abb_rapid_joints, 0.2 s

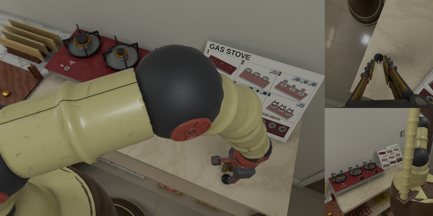R joints 50 35 39 78 0 27 13, 406 -453 926, 0 0 -100, 90 44 0, 27. Torso joints 421. Base. Camera 111 -328 1790, 46 20 -87, 38 -92 -1
MoveAbsJ [50.4,35.4,39.0,78.2,0.1,26.9,13.4], vmax, fine, tool0;
g_MoveTo 27.0;
Set_torso [421.0];
Set_base [0.0,0.0,0.0];

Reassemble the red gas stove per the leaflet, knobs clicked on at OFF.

MoveAbsJ [50.4,35.3,39.1,78.3,0.1,26.9,13.5], vmax, fine, tool0;
g_MoveTo 26.9;
